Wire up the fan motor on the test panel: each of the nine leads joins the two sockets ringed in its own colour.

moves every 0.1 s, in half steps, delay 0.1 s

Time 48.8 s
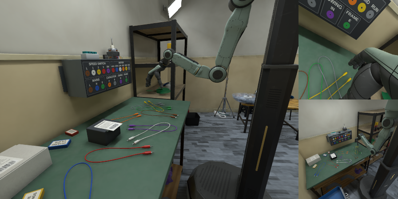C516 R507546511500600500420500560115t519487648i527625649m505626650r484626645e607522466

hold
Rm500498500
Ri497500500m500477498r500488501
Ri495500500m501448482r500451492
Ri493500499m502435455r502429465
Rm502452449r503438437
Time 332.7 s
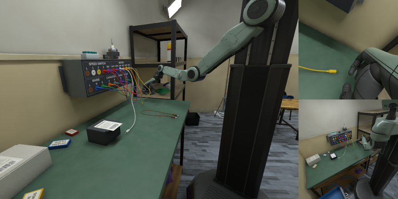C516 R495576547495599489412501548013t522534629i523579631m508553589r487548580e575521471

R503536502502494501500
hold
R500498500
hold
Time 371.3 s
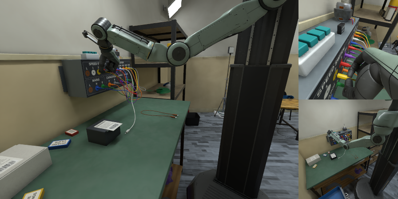C516 R433515446458590513540505592000t522547628i525566630m508554575r486552567e530492408

R486498502500498500500t504518489i504482489m500500501r500499501
R485500503t504521487i504480487
R481500505t505523486i505478486
R478500506t505524485i505477485
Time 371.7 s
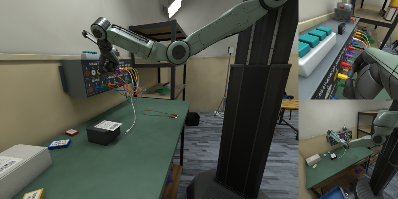C516 R433515446458590513540505592000t521547628i525566630m508555575r486552567e529491408

R475500506t506523485
R471500508
R468500509
R473500509
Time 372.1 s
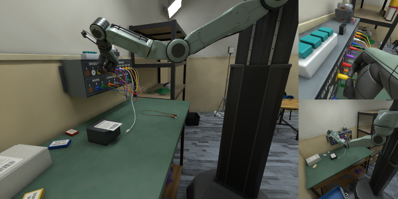C516 R431515446458590514540505592000t520548628i525566630m508555575r486552567e528489408

R469500511
R466500512
R489508504498500499500
hold
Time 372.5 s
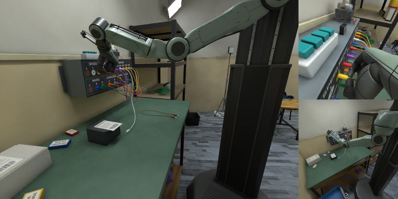C516 R431515446458590514541505591000t520548628i525566630m508555575r486552567e527488408

hold
hold
hold
R488506506
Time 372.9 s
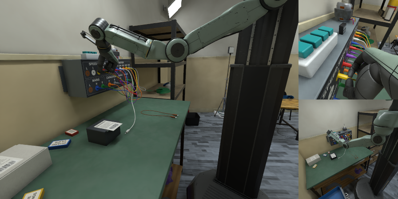C516 R431515446458590514541505591000t521548628i525566630m508555575r486552567e528489408

hold
R493504502
R503504500
R504502498
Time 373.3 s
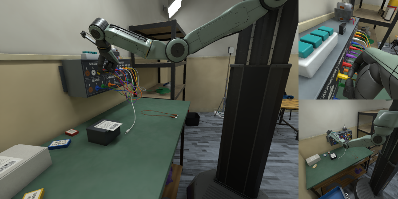C516 R431515446458590514541505591000t521548628i525566630m508555575r486552567e528489408

R504502498
hold
R504502498
hold
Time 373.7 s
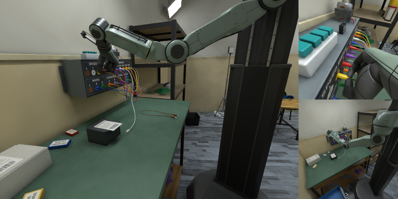C516 R432515446459590514541505591000t522547628i525565630m508555575r486552567e529490408

R501502498t504520487i504481487m500499502r500500501
Rt502508494i501493494m500498507r501498506
R498502499t501495499i499506499m500499508r501497509
R500500500t501491501i499510501m500499512r500500508
R514488495t500490501i498511502r500499507
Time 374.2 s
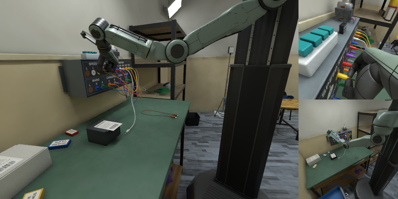C516 R432515446459590513541505591000t522546627i525567629m508553581r487550572e528490408

R536472489i499510502r500499505
R549474482500492500500t499497500i499504501
R554486476501480498500t500501500i500499500
R556498472502474497500t500501500
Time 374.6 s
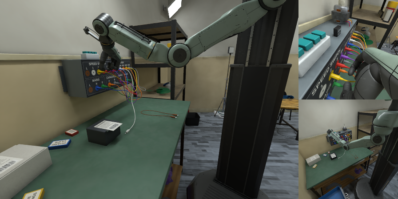C516 R438511444458590512538505592009t522537628i523578631m508552589r487548580e532496407

R558506474502470497500
R564514476502464497500i500499500
R564524478505458496500
R559540482505452496500
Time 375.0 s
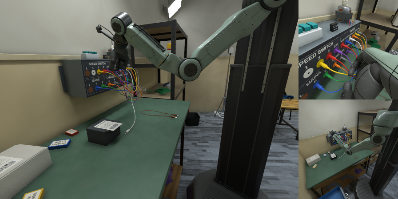C516 R451512437458591504516503599007t522537628i523576631m508552589r487548580e544511406

R551560486505448496500
R541580489505446496500
R533592490503446500500
R529598485499446502500
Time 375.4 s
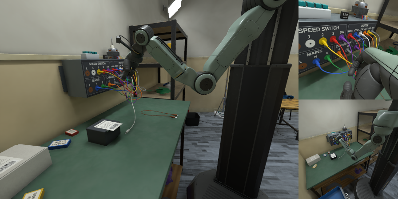C516 R462525434461592492477498597007t522538628i523576631m508552589r487548580e564527408

R531602479495448504500
R533602473495448504500
R535602471495446504500
R531600473494446501500
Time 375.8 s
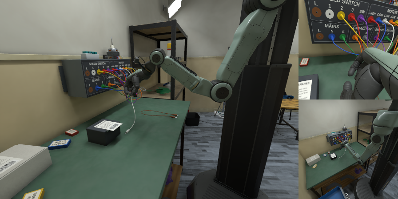C516 R470547428466591476440499580007t522538628i523576631m508552589r487548580e586537411

R524600475497448498500
R520600480498452499500
R517596485497458500500
R512582491499474502500
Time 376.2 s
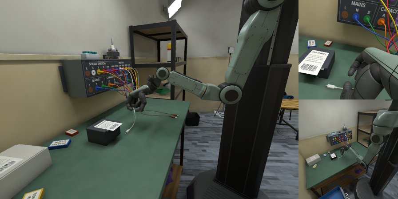C516 R476568422479591463414501550007t522538628i523576631m508552589r487548580e597540413

R507562498499488502500
R503534500
hold
R500500500500500500500
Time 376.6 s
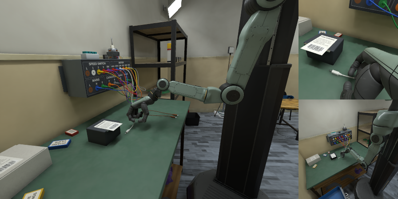C516 R478582421484590460408501538007t522538628i523576631m508552589r487548580e599541413

R500500500
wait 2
R497500498
R480506487
R461514475
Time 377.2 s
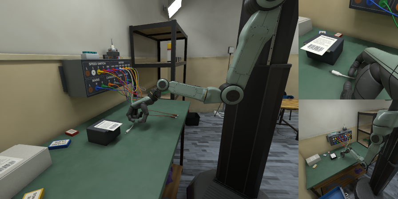C516 R477582420484590460408501538007t522538628i523576631m508552589r487548580e599541413

R449518468
R450520470
R467526480
R489530492
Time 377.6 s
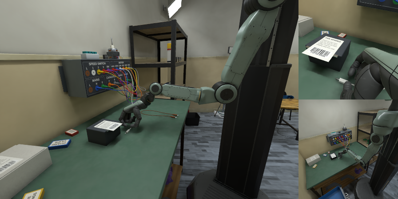C516 R467587414484590460407501538007t522538628i523576631m508552589r487548580e591539413

R502526497
R503518500
R500510500
R500504500
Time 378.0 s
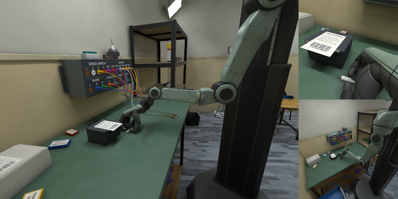C516 R467592413484590460408501538007t522538628i524576631m508552589r487548580e590539413

hold
Rt500502500i500496500
Rt500503500i501495500
Ri501495500
Rt500503500i501495500
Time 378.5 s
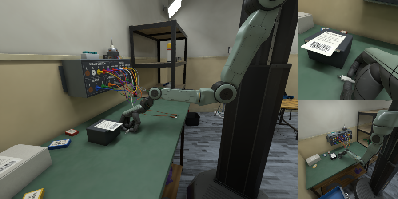C516 R467592413484590460408501538003t522539628i524572631m508552589r487548580e590539413

Ri501495500
Rt499503500i500495500
Rt500499500i500499499
Rt500501499i500498498m500500499r500500498
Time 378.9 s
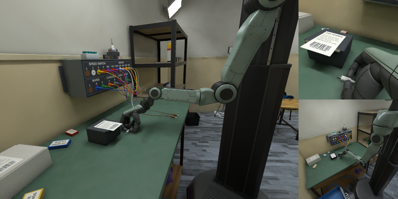C516 R467592413484590460408501538000t522541629i525568631m508552589r487548580e590539413

Rt501504498i501496497m500500496r500500496
hold
Rt500506498i501495498m500500496r500500496
Rt500505499m500500496r500500497
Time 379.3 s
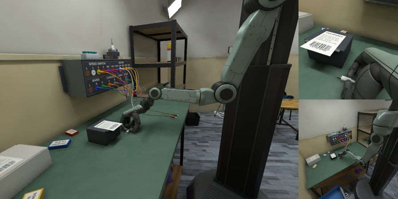C516 R467592413484590460408501538000t523541628i525567630m508553586r487548576e590539413

Rt500503499i500498499m500500496r500500497
Rt500502500i500498500m500500496r500500497
Rr500501497
Rt500502499
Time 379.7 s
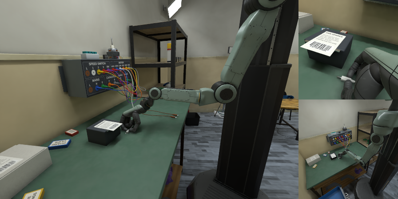C516 R467592413484590460408501538000t522542628i525567631m508553581r487548572e590539413

R502498501t501504498i501496498r500502499
R504480505499502502500t501506497i501494496m500501498r500502499
R509456512499506502500t501504498i501496497m500501497r500501498
R516432515500516500500t500505498i500495498r500501497
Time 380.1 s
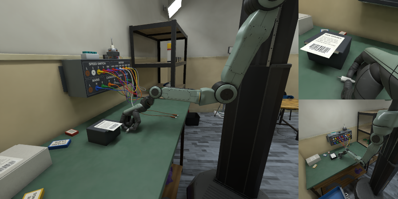C516 R467589414483590460408500539000t523542628i525567630m508553579r487551570e591539413

R522416514501526498500i501495498m500501498
R520404510501538498500t501506498i501494498
R513398510501548498500t501508497i501493497m500500499
R498396513502554504500i501492496m500500499
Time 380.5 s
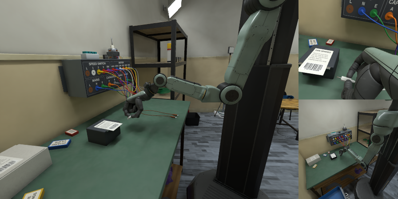C516 R471570418474590465420500560000t522542628i525566631m508554577r487551568e595540411

R484396521502554507500t501510496
R479396521501554508500t501511495i502491495
R477398517502554511500
R477402507503554512500
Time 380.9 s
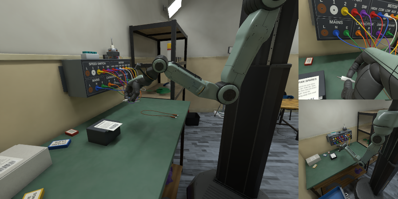C516 R468547423457588480451496587000t522542628i525567631m508554576r487551568e589539409

R476406499504554511500
R480406497504554511500
R483406499506554509500
R488404499506554512500
